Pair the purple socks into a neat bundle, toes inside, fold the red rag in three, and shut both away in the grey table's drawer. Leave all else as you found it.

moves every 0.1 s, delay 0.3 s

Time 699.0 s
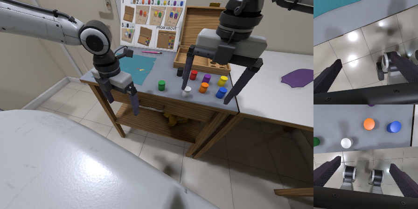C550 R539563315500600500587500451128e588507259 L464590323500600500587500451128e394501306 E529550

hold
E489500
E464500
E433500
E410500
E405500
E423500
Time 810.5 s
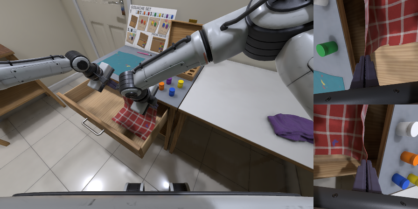C550 R499610339527586542546450573002e544513299 L446610373527586543454551427002e386535284 E500550

hold
hold
hold
hold
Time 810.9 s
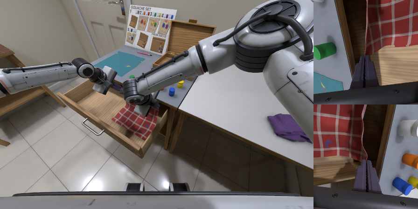C550 R500612342528585545545447572002e545516300 L447612375528585545455553428002e387536285 E500550

hold
R497501495498500501500 L497500495498500501500
R494502489495500503500 L493501489495500503500
R489503481492500505500 L489503482491500505500
R484505475489500507500 L485505475488500507500
R482510472487500508500 L482510471487500508500
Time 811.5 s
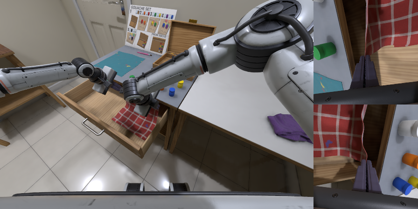C550 R499613340527586543546450573002e545516300 L446612373527586543454551427002e386536285 E500550

R482515471487500508500e505511503 L482515471487500508500
R483520472488500508500e502514503 L483520472488500508500
R483524473489500507500 L484524473489500507500
R485525476490500506500 L485526475490500506500
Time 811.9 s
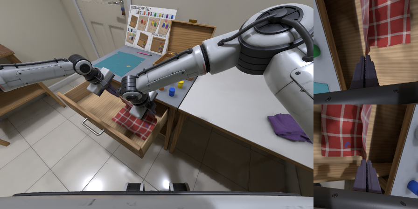C550 R494615331519594530550465579002e548518301 L440615364519594530451535421002e386534284 E500550

R487525479491500505500 L487525479491500505500
R489524482493500505500 L489524482493500504500e504506504
R491524485494500504500 L491524485494500504500e504505503
R492523487495500504500 L492522487495500504500e505507504
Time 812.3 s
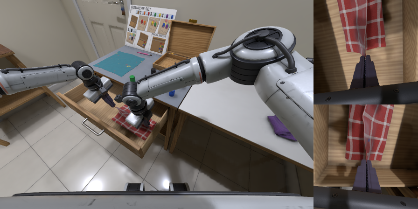C550 R486625319509599514553484584002e548526302 L433625352508599514448516416002e386536284 E500550

R493521488495500503500 L493521488495500503500e505507504
R494515491497500502500 L494516491496500502500
R496510494498500502516 L496510494498500501517
L498504497499500501500
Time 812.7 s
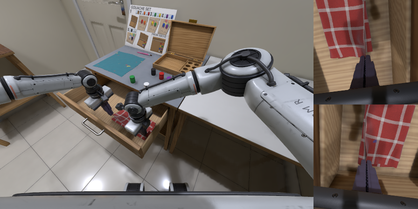C550 R482635312502600504553496585002e547535303 L429635345502600504447505415002e388539286 E500550

hold
R500500500
hold
hold
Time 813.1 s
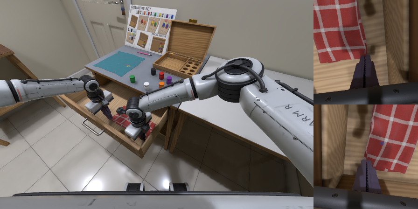C550 R480640309500600500553500585005e547539302 L427640342500600500447500415002e389540286 E500550

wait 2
R499499497 L499499498
R497495494500500499500 L497495495501500499500
R497485492502500498500 L494485493502500498500
R498474492504500498500 L493474495503500498500
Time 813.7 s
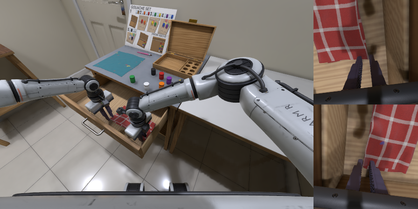C550 R480640309500600500553500585018e547539302 L427640342500600500447500415019e389540287 E500550

R500461496504500498500e498468499 L496462499504500498500
R502452501503500498500 L500452502504500498500
R503447504502500498500 L503447504502500498500e492479490
R504447507501500498500 L505447506501500499500e497478495
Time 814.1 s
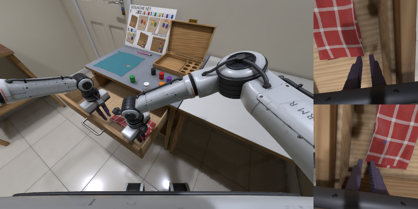C550 R479634306502600503553496585018e546534302 L425634340502600503447503415019e383537282 E500550

R504447508501500499500 L506447506e501479499
R504448507501500499503 L506449505500500499515e502480499
R511454505 L508455501500497499500
R521462502500501500504 L510462496500494500529
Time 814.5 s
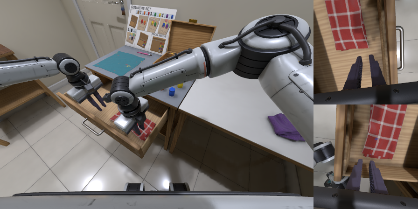C550 R480611308504600507553492584018e548519301 L425611342505600508447509416019e379528277 E500550

R534472498499502500500 L513473489499490500500
R544480495498503500500 L515481484498487500540
R549485493498503501500e551490491 L516487481497485500500
R551487492498503501504e553491487 L517488480497484501514
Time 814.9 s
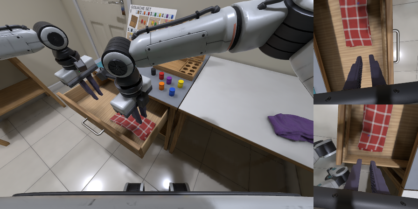C550 R486591310505600509553490584022e556508299 L429591342505600509451510413021e380521277 E500550

R552487492498503501500e553495483 L517488480498484501500
R552487492498503500500e552498480 L517488480498484500513
R552486491498503500500e551501476 L517488480498484500500
R552486491498503500503e549503472 L516488480497484500514
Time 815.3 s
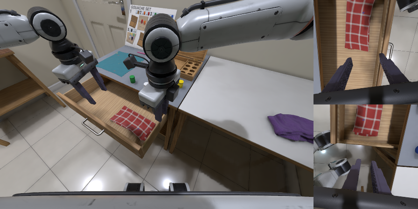C550 R506583307503600506557493582026e578504295 L436584334503600506472507404076e381517277 E500550

R552487492498503500500e546506469 L517488480497484500500
R551487492497503501500e544508465 L517488480497484500507
R550487493497503501500 L516488480498485500500
R546488493498503500500 L514489482498486500500
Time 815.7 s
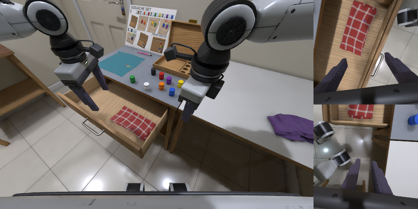C550 R529577303502600504561496579029e601504284 L443579325501600504496504400103e383513277 E500550

R534491495 L511492487498490500500
R522494497499501499500 L507495491498494500500
R511497499 L503498495499497500500
hold
